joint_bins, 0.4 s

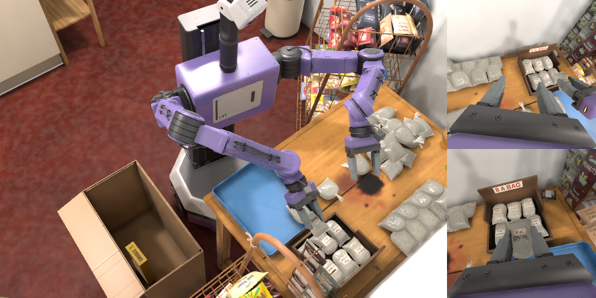R joints 133 7 50 95 61 50 78, 627 19 874, 77 12 -63, 16 -99 0, 38. L joints 103 60 101 111 50 84 16, 593 207 979, 72 -18 -67, -24 -97 0, 64. Torso joints 546. Base. Camera 988 -496 2178, -47 24 -85, 45 90 1

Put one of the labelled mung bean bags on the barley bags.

82 89 136 31 155 119 74 99 128 128 128 128 128 128 128 173 128 128 128 128
